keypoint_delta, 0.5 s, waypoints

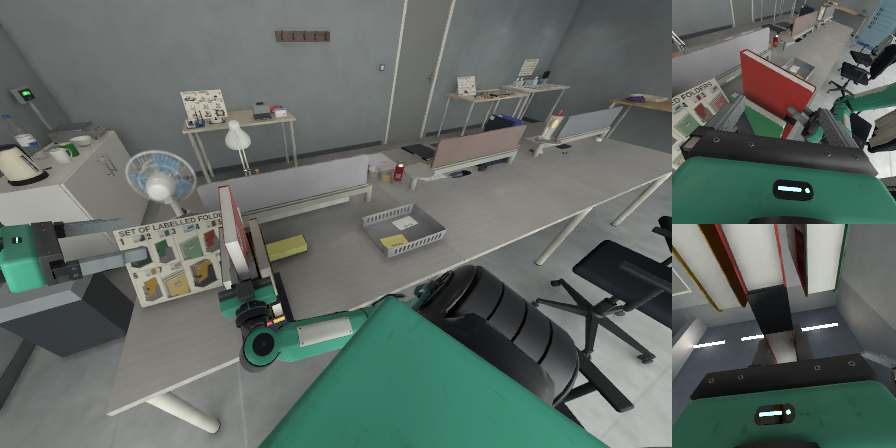R -232 421 366, -39 -28 88, -91 0 -41, 28. L -366 270 285, 60 36 71, 77 -2 -64, 110. Base. Camera 790, 0 64 77, 100 0 0

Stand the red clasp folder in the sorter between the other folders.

R500517500475496488526496511 L500500500500500499500499499 B500500500
